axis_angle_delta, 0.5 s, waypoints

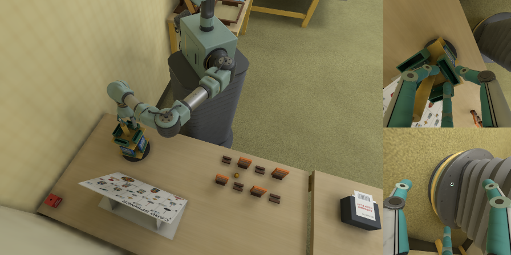R -78 -313 407, -12 48 -87, 42 82 39, 142, tips 0 -82 147, 71 41 147, -71 41 147. L 517 119 946, 5 3 -100, -72 -70 -5, 36, tips 0 26 147, 23 -13 146, -23 -13 147. Base. Camera 475 790 1820, -22 -49 -85, -90 43 -1

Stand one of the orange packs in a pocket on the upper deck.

right position: 0.0 0.0 0.0; rotation: -0.77 -0.64 0.01 0.1; middle: 0.0 0.0 0.0
left position: -7.6 6.4 4.8; gripper: 3.6; thumb: 0.0 -0.1 -0.1; index: 0.0 0.0 0.0; middle: 0.0 0.0 0.0
base: 0.0 0.0 0.0
